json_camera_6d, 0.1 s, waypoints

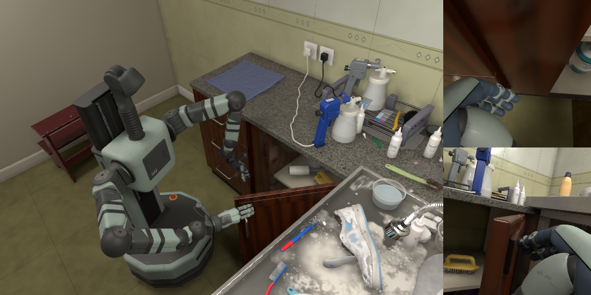R 73 246 1261, 49 -5 87, 81 -35 -48, 81, tips 13 -10 103, 17 89 104, 3 90 105, -11 90 102. L 130 164 1702, 38 92 5, -28 16 -95, 76, tips 13 5 105, 17 -83 105, 3 -83 105, -11 -85 102. Camera 1713, -11 -74 -66
{"right": {"position": [0.073, 0.246, 1.261], "rotation": [-0.324, -0.937, 0.131, 0.807, -0.346, -0.479], "gripper": 0.081, "thumb": [0.013, -0.010, 0.103], "index": [0.017, 0.089, 0.104], "middle": [0.003, 0.090, 0.105], "ring": [-0.011, 0.090, 0.102]}, "left": {"position": [0.130, 0.164, 1.702], "rotation": [0.880, -0.351, -0.319, -0.279, 0.163, -0.946], "gripper": 0.076, "thumb": [0.013, 0.005, 0.105], "index": [0.017, -0.083, 0.105], "middle": [0.003, -0.083, 0.105], "ring": [-0.011, -0.085, 0.102]}}

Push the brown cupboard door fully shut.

{"right": {"position": [0.074, 0.224, 1.285], "rotation": [-0.367, -0.914, 0.171, 0.790, -0.403, -0.462], "gripper": 0.081, "thumb": [0.013, -0.010, 0.103], "index": [0.018, 0.089, 0.104], "middle": [0.003, 0.090, 0.105], "ring": [-0.011, 0.090, 0.102]}, "left": {"position": [0.131, 0.164, 1.702], "rotation": [0.880, -0.351, -0.320, -0.279, 0.163, -0.946], "gripper": 0.077, "thumb": [0.013, 0.005, 0.105], "index": [0.017, -0.084, 0.105], "middle": [0.003, -0.083, 0.105], "ring": [-0.011, -0.085, 0.102]}}
